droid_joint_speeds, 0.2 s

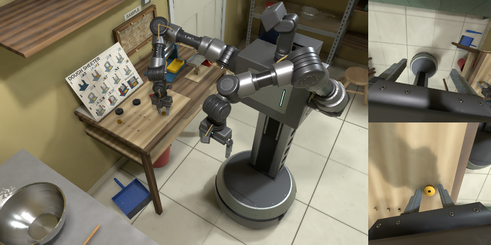R joints -38 109 5 123 -54 -5 105, 321 -512 28, -1 0 -100, -40 91 0, 42. L joints 142 -9 -136 83 -38 57 -172, 528 7 329, 0 0 -100, 0 -100 0, 110. Torso joints 689. Base. Camera 1096 407 1213, -49 -48 -73, -66 75 -5

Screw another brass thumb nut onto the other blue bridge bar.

[-0.02, 0.00, 0.00, -0.01, 0.01, -0.01, -0.01, 0.62, 0.00, 0.00, 0.00, 0.00, 0.00, 0.00, 0.00, 0.00, 0.000, 0.000, 0.000, 0.00]
